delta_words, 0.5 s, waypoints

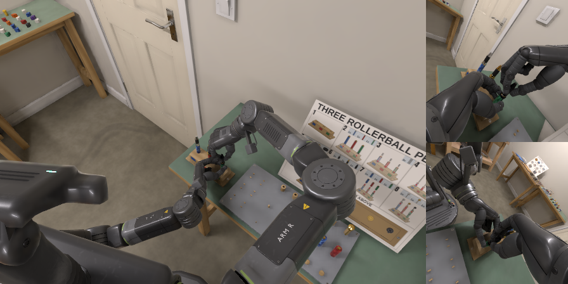R -7 764 520, 1 100 0, -100 1 5, 4, tips 15 35 124, 24 54 125, 7 56 125, -10 43 56, -22 42 51. L -10 809 520, 80 31 52, 55 0 -84, 10, tips 15 -33 124, 24 -57 125, 6 -58 126, -10 -43 56, -22 -42 51. Base. Camera 868, -4 79 61, 100 5 0

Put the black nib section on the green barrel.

R left 2 down 2 near 1 cw 50 tipleft 1 close 4t502510497i498494498m499495498r500499500l500500500 L near 1 close 10t501490498i499506498m500507497r500501500l500500500 B500500500
